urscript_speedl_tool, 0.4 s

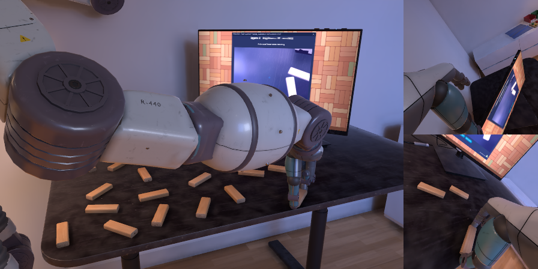R 239 404 720, 1 100 -1, 52 0 86, 44, tips 21 16 153, 21 107 155, 8 53 86. L 101 -174 1161, 0 100 0, -86 0 -50, 119, tips 21 14 152, 30 -130 154, 6 -130 154. Camera 424, 0 32 95, 100 1 0

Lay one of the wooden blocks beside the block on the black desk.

speedl(in_tool([0.011, -0.002, -0.036, -0.01, 0.00, -0.02]), a=5) # right
rq_move(193) # right
set_thumb([0.000, 0.000, 0.000]) # right
set_index([0.000, 0.000, 0.000]) # right
set_middle([0.001, 0.001, -0.010]) # right
speedl(in_tool([0.000, 0.000, 0.000, 0.00, 0.00, 0.00]), a=5) # left
rq_move(0) # left
set_thumb([0.000, 0.000, 0.000]) # left
set_index([0.000, 0.000, 0.000]) # left
set_middle([0.000, 0.000, 0.000]) # left
